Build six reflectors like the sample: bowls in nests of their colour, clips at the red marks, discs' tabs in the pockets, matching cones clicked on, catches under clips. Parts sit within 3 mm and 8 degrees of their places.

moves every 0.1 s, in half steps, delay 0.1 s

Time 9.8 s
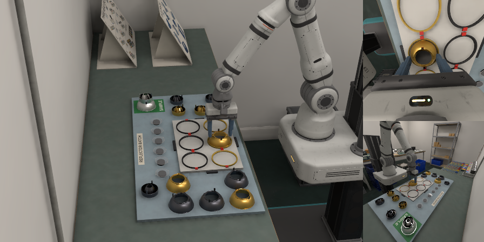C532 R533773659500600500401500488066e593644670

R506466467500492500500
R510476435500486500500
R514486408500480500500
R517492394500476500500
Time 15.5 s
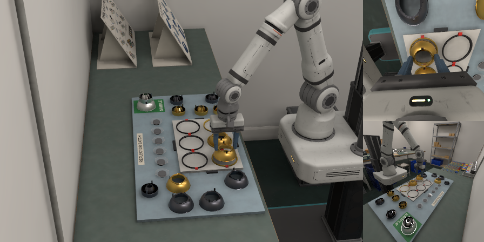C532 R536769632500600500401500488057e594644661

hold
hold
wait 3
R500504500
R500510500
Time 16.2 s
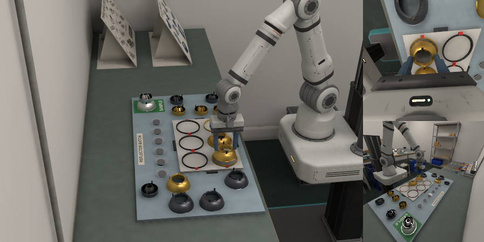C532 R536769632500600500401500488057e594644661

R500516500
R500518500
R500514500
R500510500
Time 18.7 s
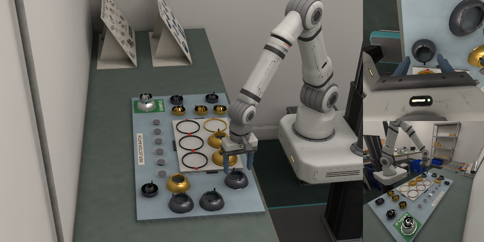C532 R544771603500600500404500471072e594648648

hold
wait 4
R499510498
R499520498
R500524500
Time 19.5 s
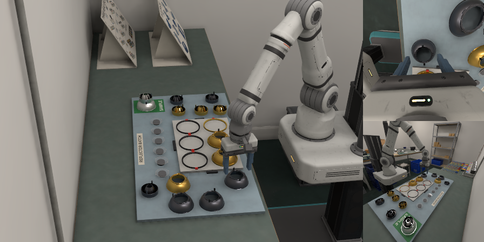C532 R544771603500600500404500471072e593648648

R501520502
R501512502
R500506500
hold
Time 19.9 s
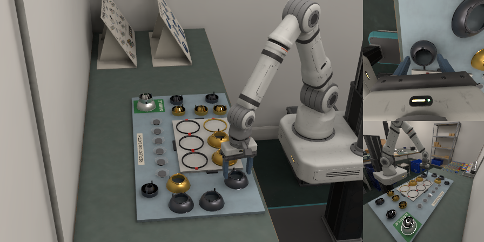C532 R544775603500600500404500471072e591649646

R502500499500500500482
hold
R500500500
hold
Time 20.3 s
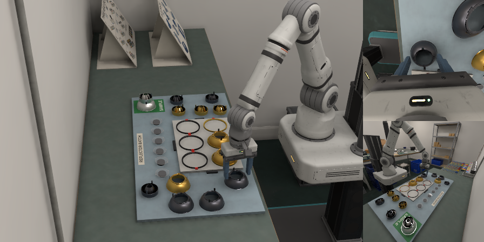C532 R545776603500600500404500471065e591649646

hold
hold
hold
R500500500500500500496
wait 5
R499478503500502500500
R495456509500504500500
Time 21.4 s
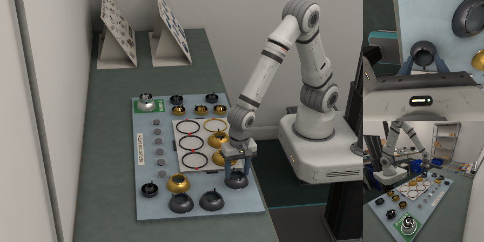C532 R544776603500600500404500471057e591649646

R481436527500504500500
R466432548500506500500
R450444568500508500500
R443462582500508500500
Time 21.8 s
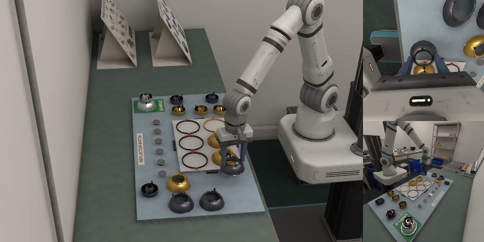C532 R539763609500600499403500475057e595646652

R439482588502506499500
R436496591502506499500
R436506591503508501500
R436514591501508502500
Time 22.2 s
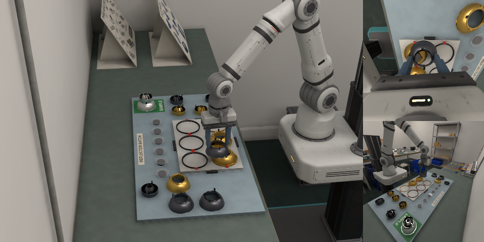C532 R527760627501600500402501480057e593645660

R437518588501506502500
R439524588500506500500
R443528582502506499500
R448528573503506501500
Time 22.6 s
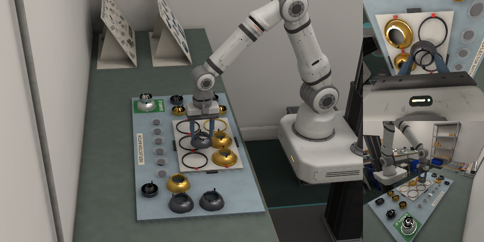C532 R513765647501600499401501485057e582648665

R462522554501506502500
R476518536
R486512519
R493508509
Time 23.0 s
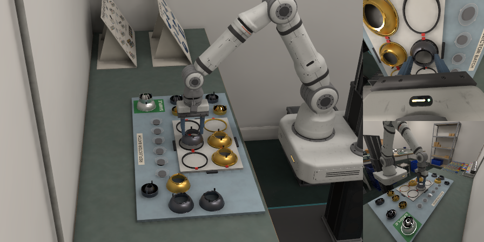C532 R506769655500600500401500488057e577651668

R497504503
hold
hold
hold
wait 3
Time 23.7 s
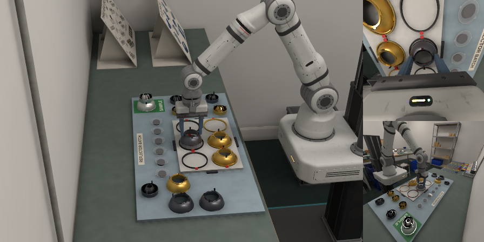C532 R506769656500600500401500488057e576651668

R503504501
R503510501
R501516502
R500518500
R500514500
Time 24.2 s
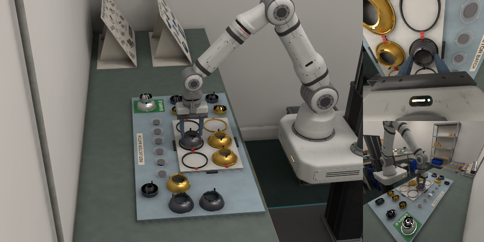C532 R506771656500600500401500488057e575652668

R500508500
R500504500
R500502500500502500510
hold
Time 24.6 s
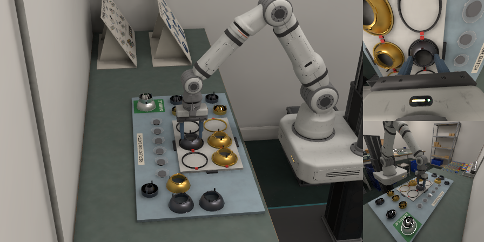C532 R506773656500600500401500488057e574652668

R500500500
hold
hold
hold
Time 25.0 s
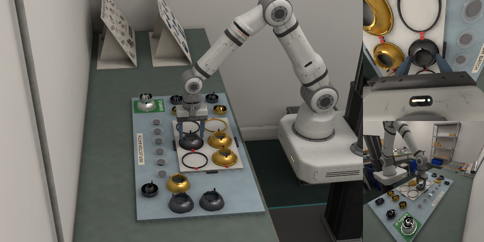C532 R506773656500600500401500489067e574652668

R500484500500500500505
R501470493
R506466467500504500500
R513476436500510500500
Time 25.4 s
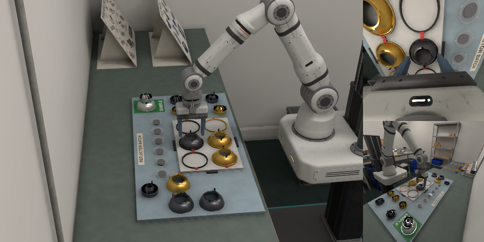C532 R507769654500600500401500490072e577651667

R519486408500514500500
R522490394500516500500
R521494388500518500500
R520498386500518500500
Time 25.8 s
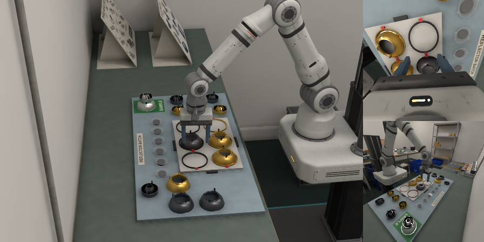C532 R510766636500600500400500499072e579651662

R521502388500518500500
R521504388500518500500
R521504388498518501500
R521504388498516501500
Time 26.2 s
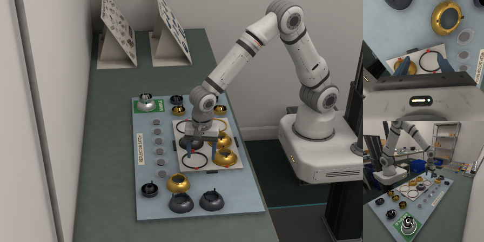C532 R515767610500600501401500513072e579653649

R522506390499516498500
R522508390499518498500
R519510393498518501500
R520510401498514501500
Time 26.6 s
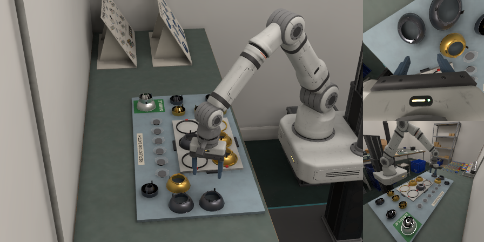C532 R519768591500600501403500524072e579657640

R515510425498510501500
R510510451500508500500
R505506474
R503504486
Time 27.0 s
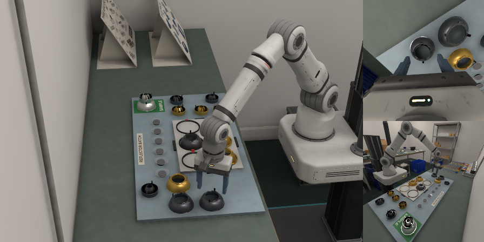C532 R522770577500600501405500531072e578662632

hold
R501502497
hold
R500500500
hold
R500498500500502500500
hold
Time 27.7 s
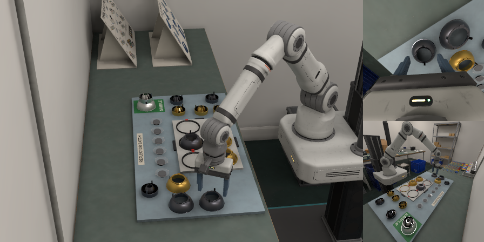C532 R522771576500600501405500531072e578663630

R500500500
hold
hold
R498510501
R498518501
